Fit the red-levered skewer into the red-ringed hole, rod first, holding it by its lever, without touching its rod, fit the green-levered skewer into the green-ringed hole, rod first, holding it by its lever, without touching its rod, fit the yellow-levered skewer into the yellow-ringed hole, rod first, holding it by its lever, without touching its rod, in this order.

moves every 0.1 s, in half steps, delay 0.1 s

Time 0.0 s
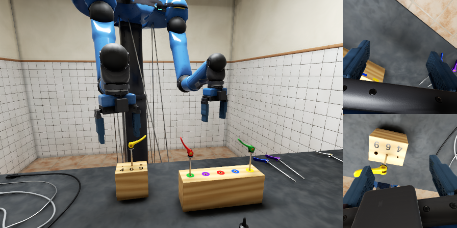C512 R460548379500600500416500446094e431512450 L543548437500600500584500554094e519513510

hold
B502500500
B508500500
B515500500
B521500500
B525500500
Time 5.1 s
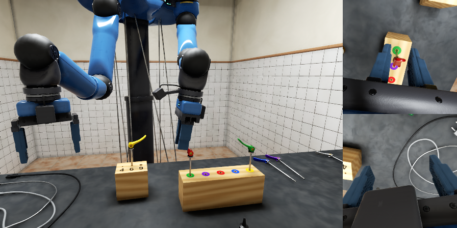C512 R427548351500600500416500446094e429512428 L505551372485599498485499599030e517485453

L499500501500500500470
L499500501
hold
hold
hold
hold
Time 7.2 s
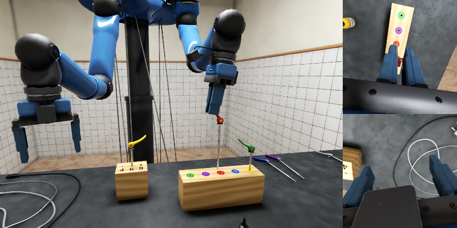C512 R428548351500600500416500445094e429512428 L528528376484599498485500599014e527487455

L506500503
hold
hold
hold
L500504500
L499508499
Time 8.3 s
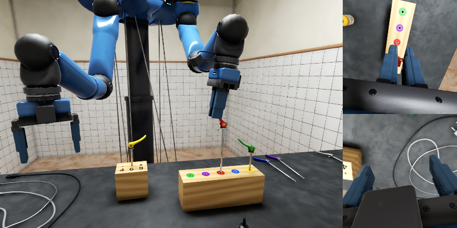C512 R427548351500600500416500445094e429512428 L529531376485599498485500599014e528487455

L501508501
hold
hold
hold
L499524501
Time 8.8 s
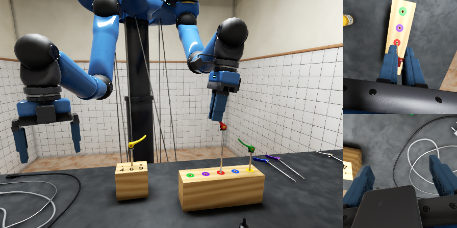C512 R427548351500600500416500445094e429512428 L529533376485599498485500599014e528488456

L500548500
L500566500
L500572500
L500560500
L500538500
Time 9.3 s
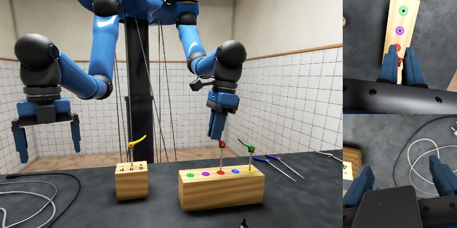C512 R427548351500600500416500446094e429512428 L529548376484599498485499599014e528489456

L500518500
hold
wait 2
L500500500500500500533
hold
hold
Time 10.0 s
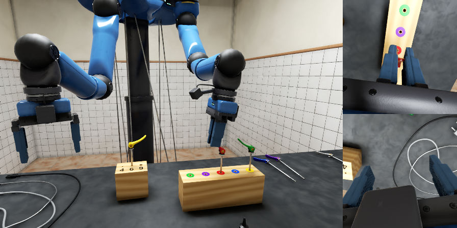C512 R427548351500600500416500446094e429512428 L529552376485599498485500599014e528489456

hold
hold
hold
hold
hold
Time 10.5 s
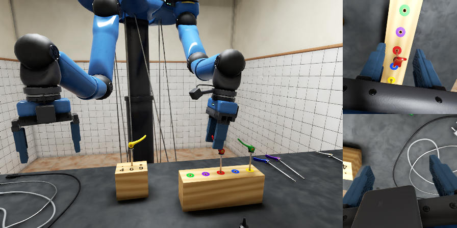C512 R427548351500600500416500446094e429512428 L529552376485599498485500599047e528489456

L501494501
L511468503500500494500
L528446506501500487500
L561458510503500480500
L588484514504500476500
L585502514504500479500
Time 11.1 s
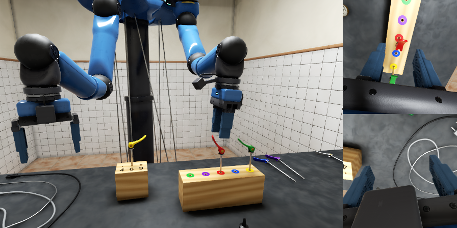C512 R427548351500600500416500446094e429512428 L536544377493600499485500599047e529489457

L564510510503500486500
L534508506501500493500
L510502501
hold
hold
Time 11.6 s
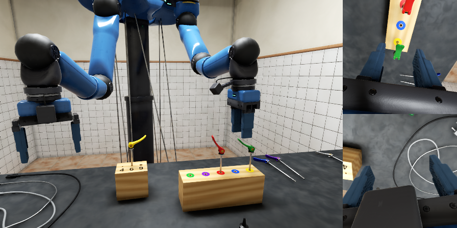C512 R428548351500600500416500445094e429512428 L550545379504600501485500599047e533489457

hold
hold
L501524501
L501546501500500500483
L501542501
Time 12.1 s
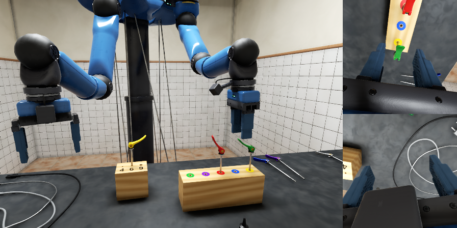C512 R427548351500600500416500446094e429512428 L550547379505600501485500599047e532489457

L501526499
L500512500
hold
hold
L500500500500500500471
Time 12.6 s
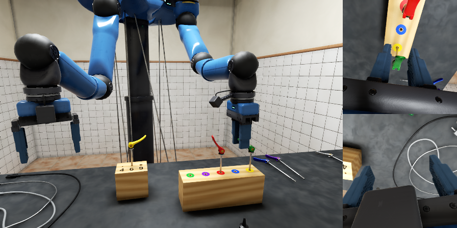C512 R427548351500600500416500446094e429512428 L550554379505600501485500599030e533489457

hold
hold
L500498500
hold
hold
L500476500
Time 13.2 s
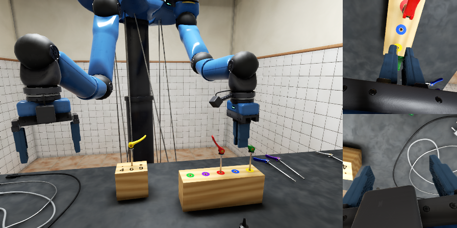C512 R427548351500600500416500446094e429512428 L550554379505600501485500599014e533489457

L500452500
L500428500
L500412503
L500414503
L499430499501500499500
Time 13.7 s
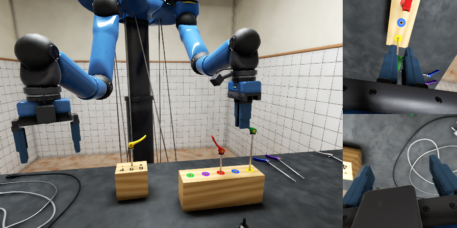C512 R427548351500600500416500446094e429512428 L550535379505600500485500599014e533488457

L490458490501504499500
L477486480500508500500
L452500466500514500500
L426500458500520500500
L412498463500524500500
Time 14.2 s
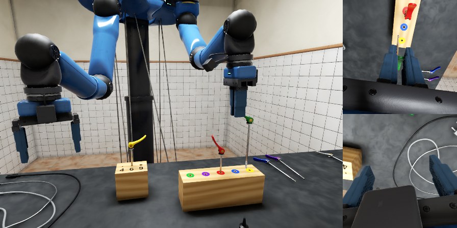C512 R428548351500600500416500446094e429512428 L543530374505600501493500600014e530484453

L407498475500524500500
L404500492499524501500
L402500505497524500500
L407502520500524500500
L411502530500522500500
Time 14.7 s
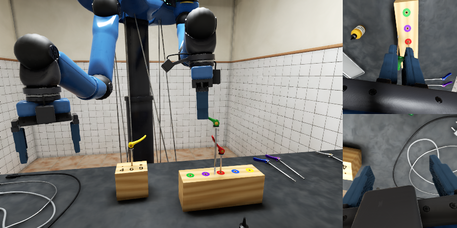C512 R427548351500600500416500446094e429512428 L517530370506600499516500599014e518481450

L431502533500518500500
L453502527500512500500
L479502516501506501500
L496500504
hold
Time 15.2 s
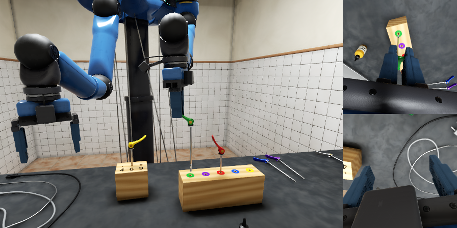C512 R427548351500600500416500446094e429512428 L503530376505600498528500596014e510487455

hold
hold
hold
hold
L499498501
hold
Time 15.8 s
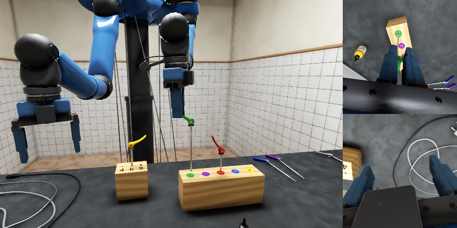C512 R427548351500600500416500446094e429512428 L503530376505600499528500596014e510487455

hold
hold
L500502500
L500506500
L501508501499500501500
L500510503
